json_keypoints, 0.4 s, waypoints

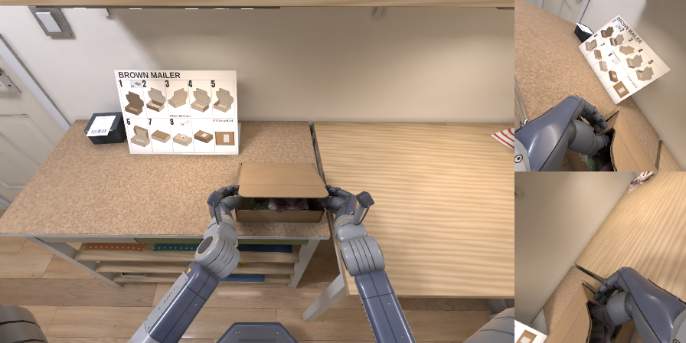R 487 -185 922, 76 55 -34, 47 -83 -30, 8, tips 14 32 125, 21 54 125, 4 56 126, -13 52 122, -27 50 109. L 488 52 920, 74 -57 -35, -49 -82 30, 8, tips 13 -32 125, 21 -54 124, 5 -55 126, -12 -52 122, -28 -51 109. Base. Head 0 51. Camera 107 0 1480, 63 0 -78, 0 -100 0
{"right": {"points": [396.6, -251.8, 962.9, 480.9, -173.6, 925.7, 494.1, -196.9, 917.3], "thumb": [13.7, 31.8, 125.1], "index": [20.7, 54.1, 124.7], "middle": [4.5, 55.8, 126.2], "ring": [-12.7, 52.2, 122.1], "little": [-27.0, 50.0, 109.5]}, "left": {"points": [399.5, 121.1, 961.6, 481.5, 40.9, 923.8, 495.2, 63.6, 915.5], "thumb": [12.8, -31.9, 125.1], "index": [21.4, -53.9, 124.3], "middle": [4.7, -55.5, 125.6], "ring": [-12.4, -51.9, 122.3], "little": [-28.0, -50.7, 109.1]}, "base": [0.0, 0.0, 0.000], "head": [-0.001, 0.891]}

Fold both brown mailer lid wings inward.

{"right": {"points": [397.3, -251.1, 962.1, 476.4, -164.6, 927.6, 498.3, -202.2, 913.7], "thumb": [14.7, 26.9, 124.1], "index": [20.7, 67.5, 124.8], "middle": [4.4, 68.4, 125.4], "ring": [-12.7, 67.1, 121.1], "little": [-27.0, 64.9, 109.4]}, "left": {"points": [400.8, 120.8, 962.2, 478.2, 33.2, 927.0, 500.1, 69.3, 913.4], "thumb": [14.8, -27.6, 125.0], "index": [21.4, -67.9, 125.7], "middle": [4.7, -66.4, 125.5], "ring": [-12.5, -66.2, 122.1], "little": [-27.8, -64.4, 109.0]}, "head": [-0.001, 0.888]}
